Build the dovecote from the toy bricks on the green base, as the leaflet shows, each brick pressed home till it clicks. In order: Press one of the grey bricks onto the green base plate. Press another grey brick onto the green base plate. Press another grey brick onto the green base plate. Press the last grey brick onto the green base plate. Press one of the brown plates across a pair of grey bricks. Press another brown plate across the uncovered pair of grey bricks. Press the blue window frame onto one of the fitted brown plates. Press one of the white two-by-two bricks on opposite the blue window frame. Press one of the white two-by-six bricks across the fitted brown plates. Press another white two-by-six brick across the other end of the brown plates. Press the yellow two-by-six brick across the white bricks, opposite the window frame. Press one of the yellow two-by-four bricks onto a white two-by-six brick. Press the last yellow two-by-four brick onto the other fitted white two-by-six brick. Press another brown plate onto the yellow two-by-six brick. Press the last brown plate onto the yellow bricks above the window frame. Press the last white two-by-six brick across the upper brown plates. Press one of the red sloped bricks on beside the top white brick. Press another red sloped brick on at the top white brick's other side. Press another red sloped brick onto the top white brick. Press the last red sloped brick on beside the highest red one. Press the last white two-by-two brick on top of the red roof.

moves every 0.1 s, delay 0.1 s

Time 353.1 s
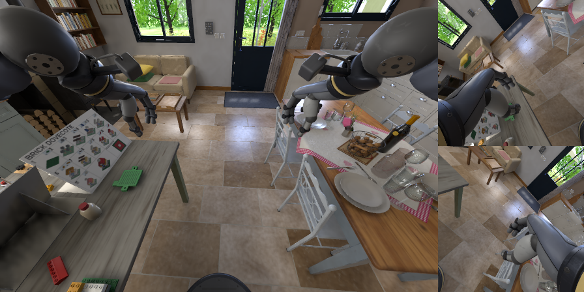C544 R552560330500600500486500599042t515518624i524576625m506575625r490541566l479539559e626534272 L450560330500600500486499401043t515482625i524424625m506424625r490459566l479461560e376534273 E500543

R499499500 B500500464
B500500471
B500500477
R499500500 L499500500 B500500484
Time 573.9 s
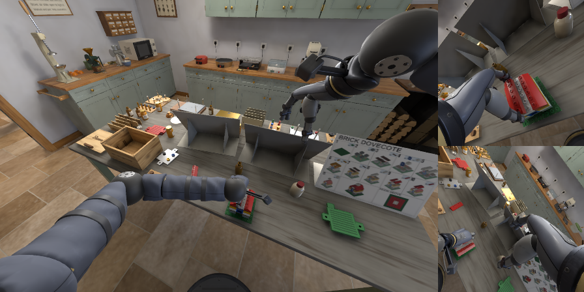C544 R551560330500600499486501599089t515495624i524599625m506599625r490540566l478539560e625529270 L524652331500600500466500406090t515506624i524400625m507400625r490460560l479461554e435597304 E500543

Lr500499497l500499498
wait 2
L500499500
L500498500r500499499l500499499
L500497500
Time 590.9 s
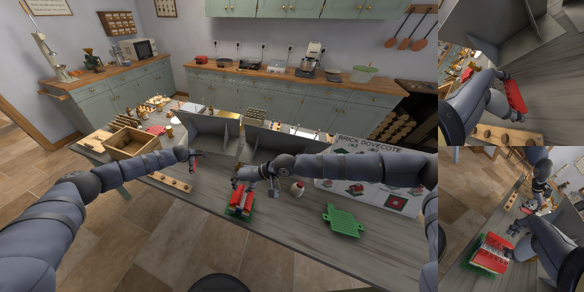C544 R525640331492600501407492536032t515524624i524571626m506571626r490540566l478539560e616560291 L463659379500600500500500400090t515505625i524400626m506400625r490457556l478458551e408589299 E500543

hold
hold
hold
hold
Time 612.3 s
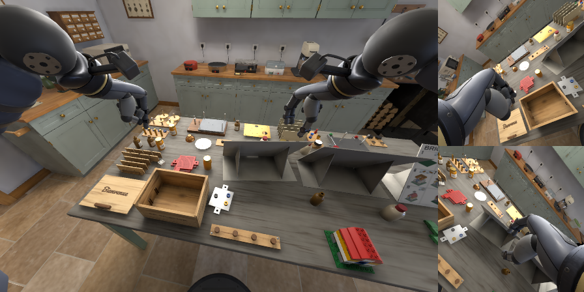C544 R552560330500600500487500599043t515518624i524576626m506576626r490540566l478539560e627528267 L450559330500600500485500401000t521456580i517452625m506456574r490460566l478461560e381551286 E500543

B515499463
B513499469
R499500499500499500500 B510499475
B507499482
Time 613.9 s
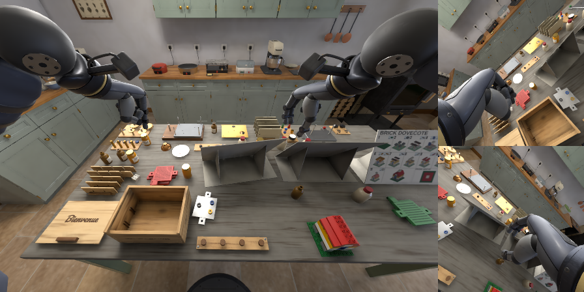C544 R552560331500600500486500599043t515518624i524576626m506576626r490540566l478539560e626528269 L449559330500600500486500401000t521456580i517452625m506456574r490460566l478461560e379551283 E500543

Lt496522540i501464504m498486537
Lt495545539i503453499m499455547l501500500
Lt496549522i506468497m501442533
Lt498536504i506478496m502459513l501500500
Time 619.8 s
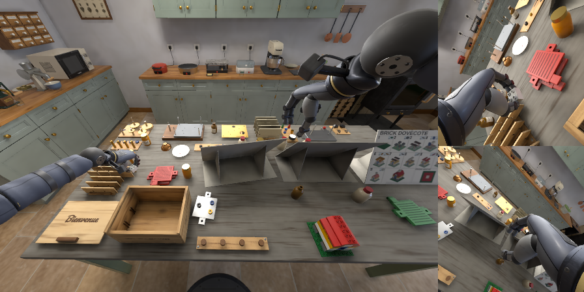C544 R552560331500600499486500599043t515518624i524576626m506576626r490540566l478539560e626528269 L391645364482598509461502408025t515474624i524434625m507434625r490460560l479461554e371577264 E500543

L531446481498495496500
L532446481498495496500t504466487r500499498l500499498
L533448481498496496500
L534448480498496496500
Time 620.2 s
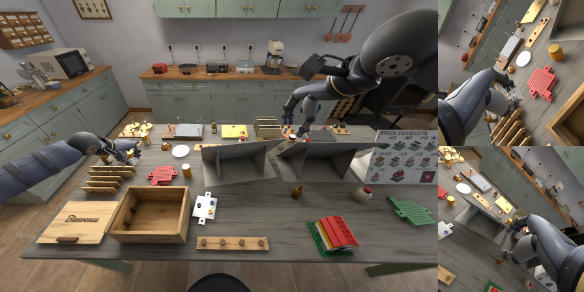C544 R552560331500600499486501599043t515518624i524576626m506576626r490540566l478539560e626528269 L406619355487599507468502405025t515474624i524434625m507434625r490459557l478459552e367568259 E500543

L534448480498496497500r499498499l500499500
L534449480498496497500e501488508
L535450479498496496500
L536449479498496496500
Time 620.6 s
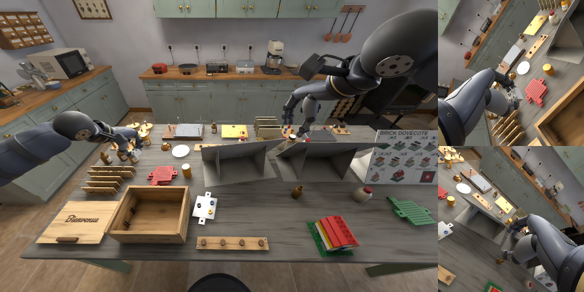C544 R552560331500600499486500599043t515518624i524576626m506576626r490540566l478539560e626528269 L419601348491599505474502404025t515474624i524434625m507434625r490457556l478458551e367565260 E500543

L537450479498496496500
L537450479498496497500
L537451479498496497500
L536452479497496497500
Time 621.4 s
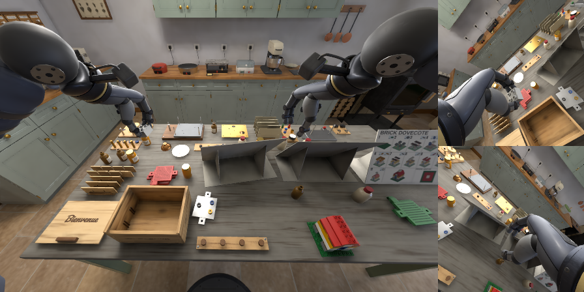C544 R552560330500600499486501599043t515518624i524576626m506576626r490540566l478539560e625527269 L449560330500600500487500401025t515474624i524434625m507434625r490457556l478458551e379551283 E500543

hold
hold
L500500500
hold
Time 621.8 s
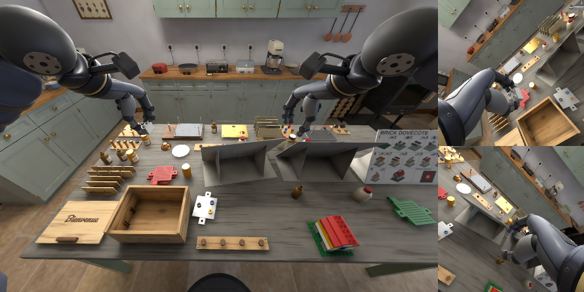C544 R552560331500600499486500599043t515518624i524576626m506576626r490540566l478539560e626528269 L449559330500600500487500401025t516474624i524434625m507434625r490457556l478458551e379551283 E500543

hold
L501499500
hold
hold
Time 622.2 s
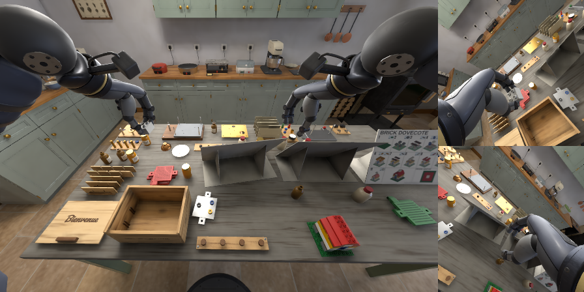C544 R552560331500600500486500599043t515518624i524576626m506576626r490540566l478539560e625528269 L449559330500600500486500401025t516474624i524434625m507434625r490457556l478458551e379550283 E500543

hold
hold
B500500498
B500500490
B500500479
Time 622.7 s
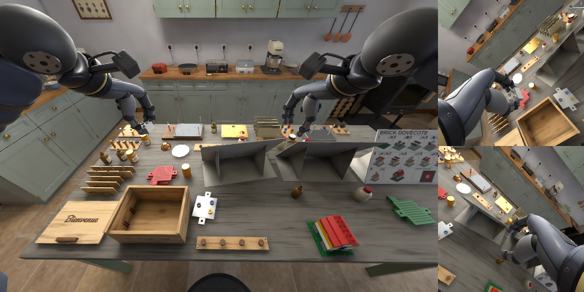C544 R552560331500600499486500599043t515518624i524576626m506576626r490540566l478539560e626528269 L450559330501600500486500401025t516474624i524434625m507434625r490457556l478458551e380550283 E500543

L502500500 B500500467
B500500457
R503500499 B500500448
B500500440
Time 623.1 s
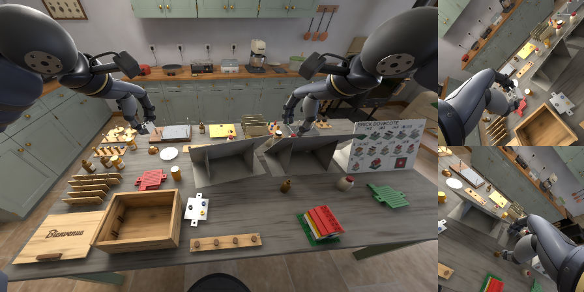C544 R552560330500600499486501599043t515518624i524576626m506576626r490540566l478539560e626528268 L450559330501600500486500401025t516474624i524434625m507434625r490457556l478458551e380551283 E500543

B500500433
L501500500 B500500428
B500500424
R501500500 B500500421
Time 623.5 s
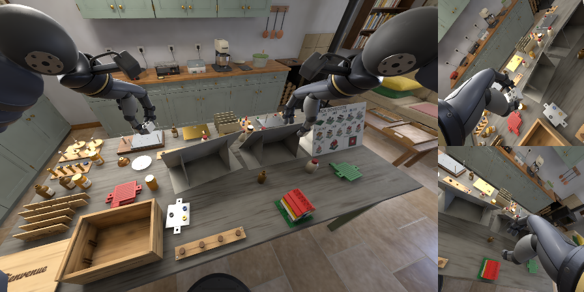C544 R552560330500600499486500599043t515518624i524576626m506576626r490540566l478539560e626528268 L450559330501600500486500401025t516474624i524434625m507434625r490457556l478458551e380550284 E500543

B500500419
R501500499 B500500419
B500500422
B500500426
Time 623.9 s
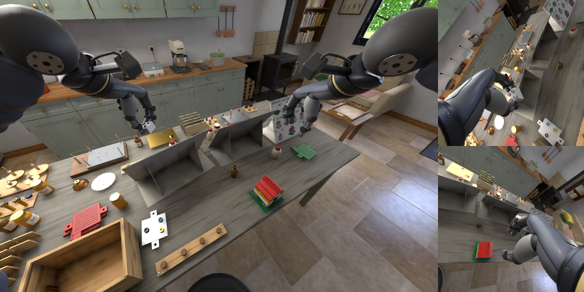C544 R552560330500600499486501599043t515518624i524576626m506576626r490540566l478539560e624528272 L450559330500600499486499401025t516474624i524434625m507434625r490457556l478458551e378550280 E500543

B500500431
B499500437
R499500500 B499500444
B500500453
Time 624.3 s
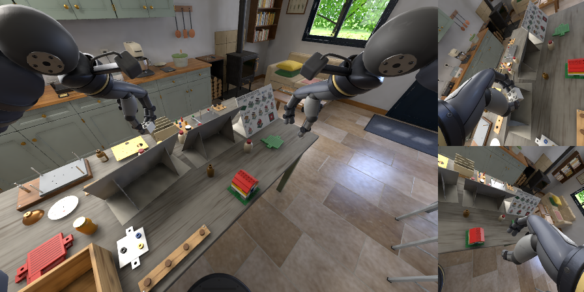C544 R552560330500600499486500599043t515518624i524576626m506576626r490540566l478539560e626528268 L450559330500600499486499401025t516474624i524434625m507434625r490457556l478458551e380550284 E500543

L499499499 B500500463
R498500501 L498500500 B500500475
B500500486
R497499500 L498500499t503466487m499517493
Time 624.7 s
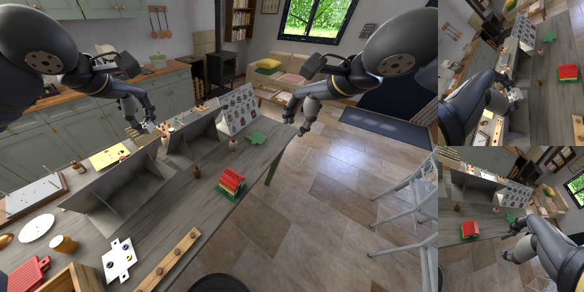C544 R552560330499600500486500599043t515518624i524576626m506576626r490540566l478539560e625528268 L450559330500600499486500401025t516474624i524434625m507434625r490457556l478458551e379550283 E500543

L498500499
hold
hold
R501500500
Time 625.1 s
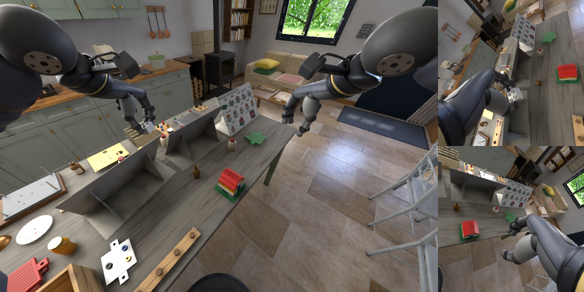C544 R552560330500600499486500599043t515518624i524576626m506576626r490540566l478539560e626528269 L450559330501600500486500401025t516474624i524434625m507434625r490457556l478458551e380551283 E500543

hold
hold
hold
L512513504501503501500
L526527509502506502500
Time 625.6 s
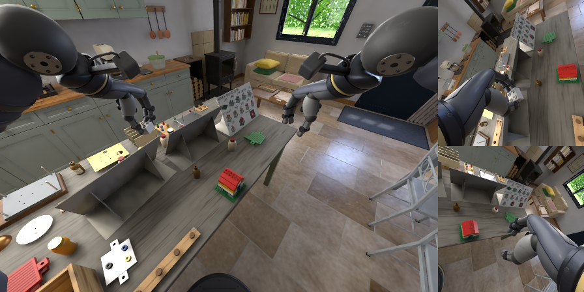C544 R552560331500600500486500599043t515518624i524576626m506576626r490540566l478539560e626528269 L450560330500600500486500401025t516474624i524434625m507434625r490457556l478458551e380551284 E500543

L537538514502507503500
L542542516502508503500
L544545516503509504500
L543546515503509504500
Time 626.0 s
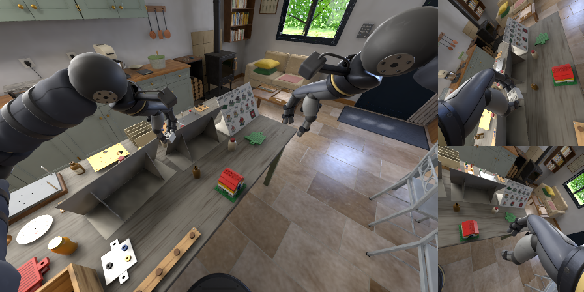C544 R552560330500600499486500599043t515518624i524576626m506576626r490540566l478539560e625528268 L466576336496600503475501403025t516474624i524434625m507434625r490457556l478458551e390559294 E500543

L542546515503509504500
L542546515503509503500e530520519
L543547516503510503500e531519517
L542547516502510504500
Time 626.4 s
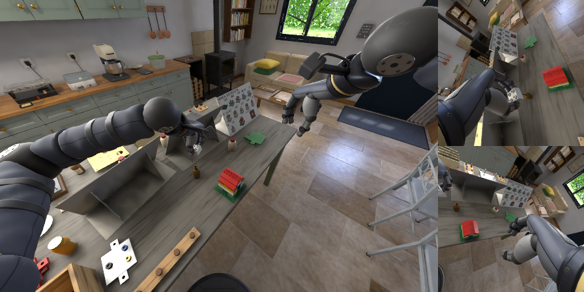C544 R552559331500600500486500599043t515518624i524576626m506576626r490540566l478539560e626528269 L481593342491599507463503407025t516474624i524434625m507434625r490457556l478458551e400565301 E500543

L541548515502509504500
L541549515502509504500
L540549515503509504500
L539549514503509504500
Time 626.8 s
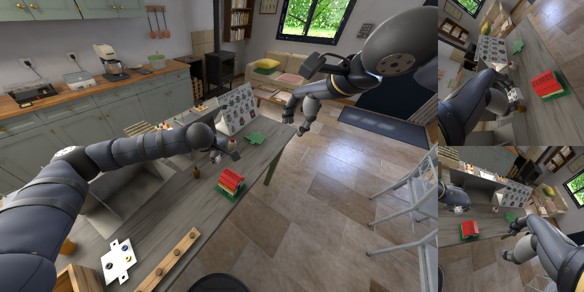C544 R552559331500600500486500599043t515518624i524576626m506576626r490540566l478539560e625528269 L501616350485598511449502414025t516474624i524434625m507434625r490457556l478458551e419577308 E500543

L535549513502508504500e535518504
L530547511502508504500e532516502
L520540508501506503500e523515499
L510532504501504501500e513515497
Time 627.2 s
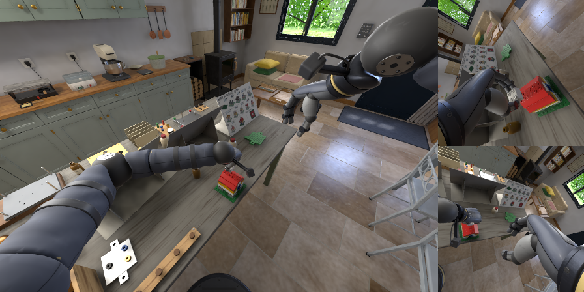C544 R552560331500600500486500599043t515518624i524576626m506576626r490540566l478539560e625528269 L515637355480597515439500421025t516474624i524434625m507434625r490457556l478458551e432585309 E500543

L502518502e504508498
hold
hold
hold
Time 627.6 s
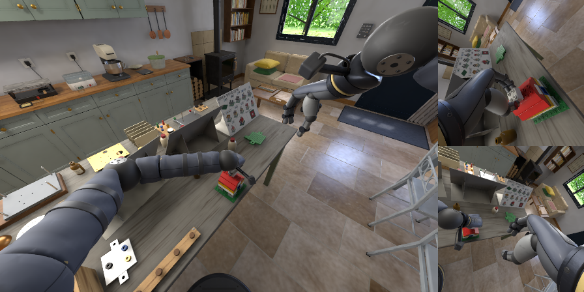C544 R552560330500600499486500599043t515518624i524576626m506576626r490540566l478539560e626528269 L517643356480597516437500422025t516474624i524434625m507434625r490457556l478458551e433586309 E500543

hold
L500500500
hold
L499500500t502466487
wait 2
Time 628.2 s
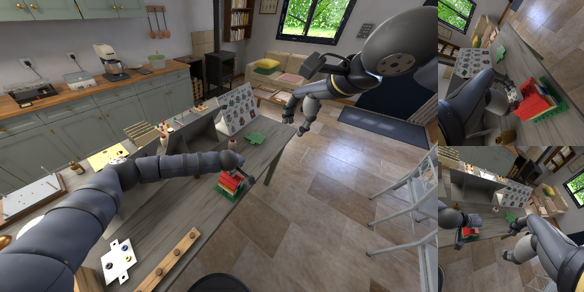C544 R552559331500600499486500599043t515518624i524576626m506576626r490540566l478539560e626528269 L516643356480597516437500422025t516474624i524434625m507434625r490457556l478458551e433586309 E500543

L500500500
hold
L500502500500499501500
L499504500500499502500
L499506499500499502500
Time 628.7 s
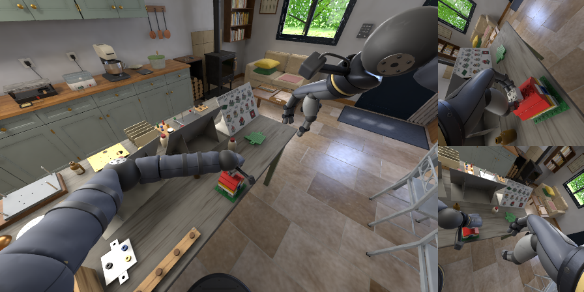C544 R552560331500600499486500599043t515518624i524576626m506576626r490540566l478539560e626528269 L516644356479597516438500422025t515474624i524434625m507434625r490457556l478458551e434587309 E500543

L500506499
L501504500
L500502500
hold
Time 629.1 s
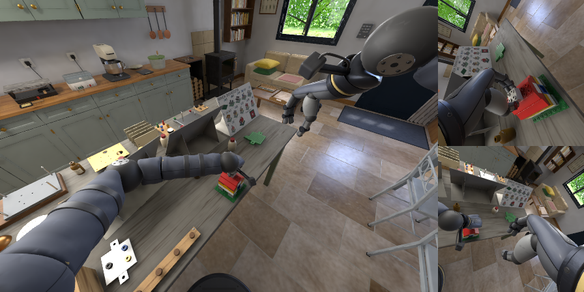C544 R552559331500600500486500599043t515518624i524576626m506576626r490540566l478539560e626528269 L516645356478596516438499421025t514475624i524435625m507434625r490457556l478458551e434587309 E500543

hold
L500502500500498500500
L500502500501497499500t505466486
hold
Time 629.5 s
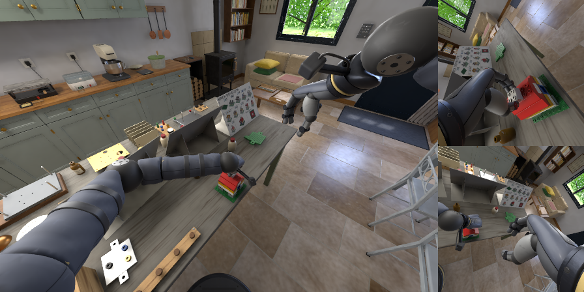C544 R552560331500600500486500599043t515518624i524576626m506576626r490540566l478539560e626528269 L516646356478596516439499421025t514474624i524434625m507434625r490457556l478458551e434588309 E500543

L500502500500500500500
L500505500
L500509500
L500512500
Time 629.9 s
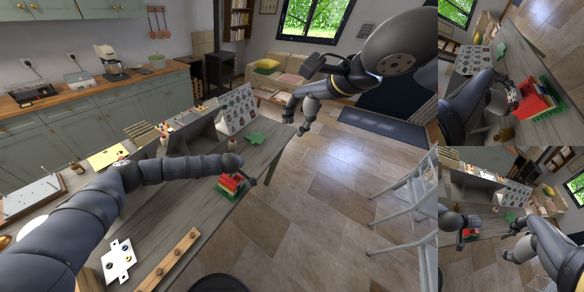C543 R552559331500600500486500599043t515518624i524576626m506576626r490540566l478539560e626528269 L516646356478596517440500420025t514475624i524435625m507434625r490457556l478458551e435588308 E500543

L500513500
hold
hold
L499509500
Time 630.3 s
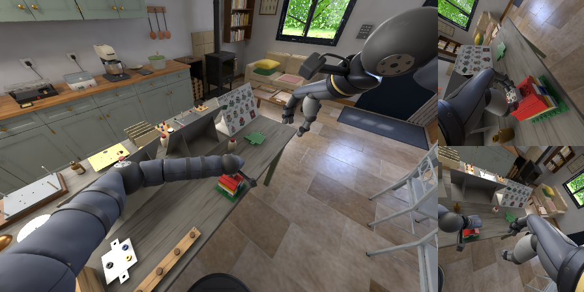C543 R552559331500600500486500599043t515518624i524576626m506576626r490540566l478539560e626528270 L517647357478596517440501420025t514475624i524435625m506435625r490457556l478458551e435589309 E500543

L499506500
L499503500
L499501500
hold
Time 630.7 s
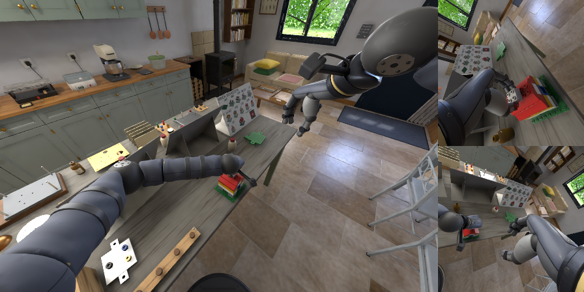C544 R552560331500600500486500599043t515518624i524576626m506576626r490540566l478539560e626528269 L516647356478596517440500420025t514475624i524435625m506434625r490457556l478458551e435589308 E500543

L500501499
hold
Lt504466487
L500501500t503473492i498513496m499513495
L500500500t501491498i499504499m500504499
L500499500t500501500i500499500m500499500
Lt500502500i500498500m500498500
L499499500t500503500i500497500m500497500
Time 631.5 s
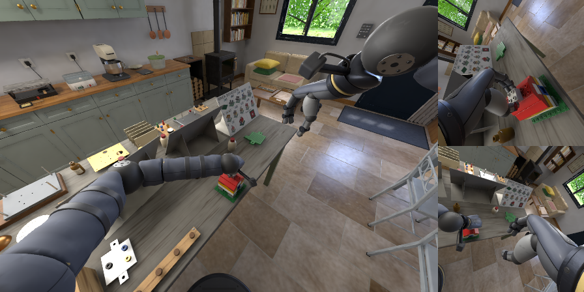C544 R552559331500600499486500599043t515518624i524576626m506576626r490540566l478539560e625528269 L516646356478596516440500420029t514477624i524434625m507433625r490457556l478458551e435589308 E500543

L499498500t500503500i500496500m500496500
L499494500t501504500i500495500m500495500r500501502l500501501
L498483499500499499500t501504500i500493500m500494500r500502506l501502505
L493470497499498498500r500501504l500501503
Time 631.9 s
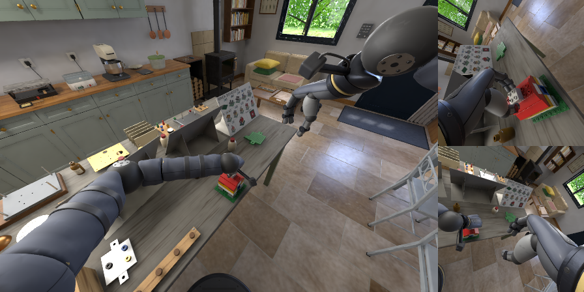C544 R552559331500600499486500599043t515518624i524576626m506576626r490540566l478539560e625528269 L516644356478596516440500420038t515481624i524429625m507428625r490458557l478459552e434587308 E500543

L482458494499495497500t500501500m500497500r501503504l501501505e479480504
L472452490499493496500r501502504l501501504e470476502
L465450487499492496500
L461450486498492496500r500500502l500500502
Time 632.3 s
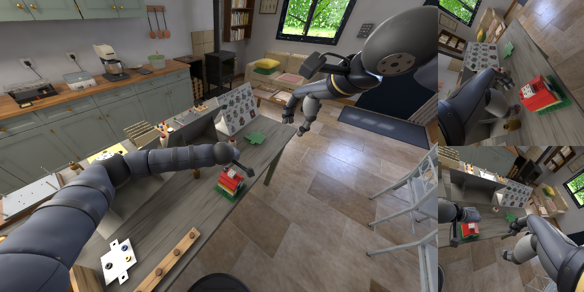C544 R552559330500600499486501599043t515518624i524576626m506576626r490540566l478539560e625528268 L509629353482597514445502416043t515483624i524424625m507424625r490461563l479460557e425581309 E500543

L460451486498492496500r499499501l500500501
L460452485498492496500r499499501
L459452485497491496500r500499501
L458452485497491496500e466476486
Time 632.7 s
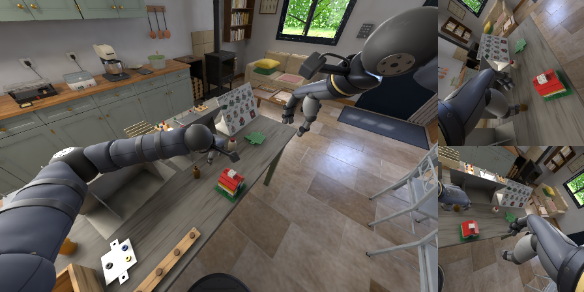C544 R552560331500600499486500599043t515518624i524576626m506576626r490540566l478539560e626528269 L491606346487599510457504410044t515483624i524424625m507424625r490460565l479461559e406571304 E500543

L458453484498491496500r500500501e465475483
L457453484497491496500
L457453484497492496500
L457454485497492496500
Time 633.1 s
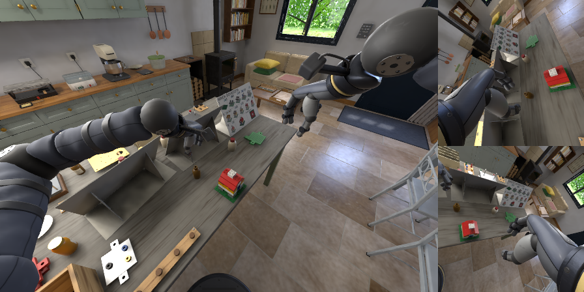C544 R552560331500600500486500599043t515518624i524576626m506576626r490540566l478539560e626528269 L473586339493600506470503405044t515483624i524424625m507424625r490460566l479461559e392561296 E500543

L457455485497491496500
L458455485497491497500
L463460486497493497500
L469467488497494497500
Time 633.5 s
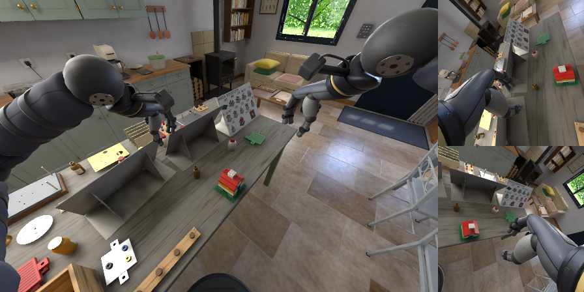C544 R552560331500600499486500599043t515518624i524576626m506576626r490540566l478539560e626528269 L456567332498600502482502402044t515483624i524424625m507424625r490460566l479461559e382554286 E500543

L482481493
L494493498
hold
hold
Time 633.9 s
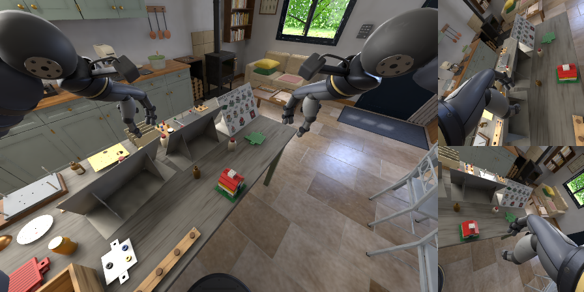C544 R552560331500600500486500599043t515518624i524576626m506576626r490540566l478539560e626528269 L450560330501600500486500401044t515483624i524424625m507424625r490460566l479461559e380552284 E500543

hold
hold
hold
hold
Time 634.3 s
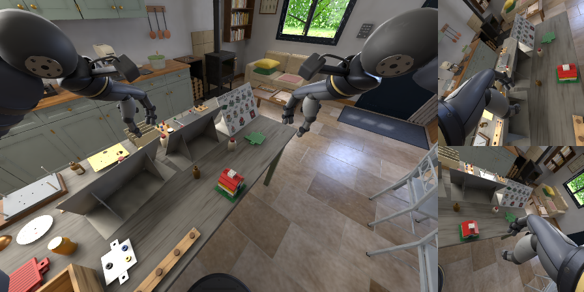C544 R552560331500600500486500599043t515518624i524576626m506576626r490540566l478539560e626528269 L450560330500600500486500401044t515483624i524424625m507424625r490460566l479461559e380552284 E500543

hold
hold
L500500500
hold
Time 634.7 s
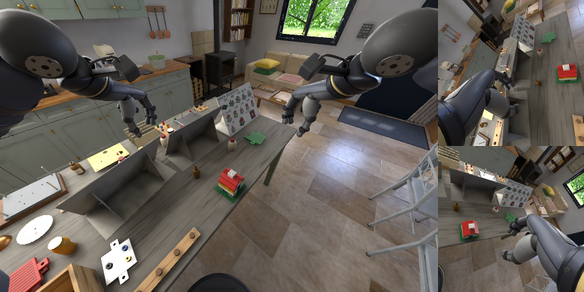C544 R552560331500600499486500599043t515518624i524576626m506576626r490540566l478539560e626528269 L450560330500600500485500401044t515483624i524424625m507424625r490460566l479461559e380552283 E500543

hold
hold
hold
hold
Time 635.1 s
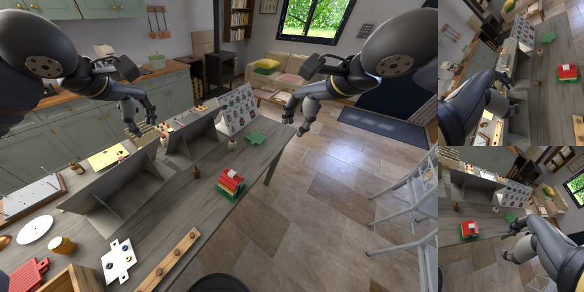C544 R552560331500600499486500599043t515518624i524576626m506576626r490540566l478539560e626528269 L450560330500600500485500401044t515483624i524424625m507424625r490460566l479461559e380552283 E500543

hold
hold
hold
hold
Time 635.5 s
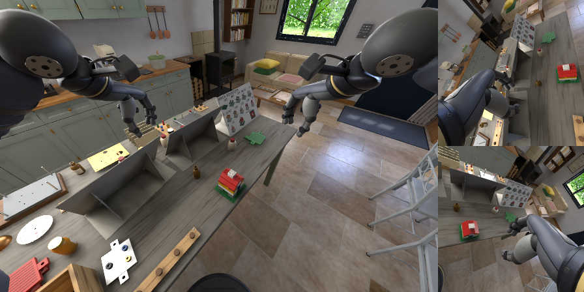C544 R552560331500600499486500599043t515518624i524576626m506576626r490540566l478539560e626528269 L450560330500600500485500401044t515483624i524424625m507424625r490460566l479461559e380552283 E500543

done
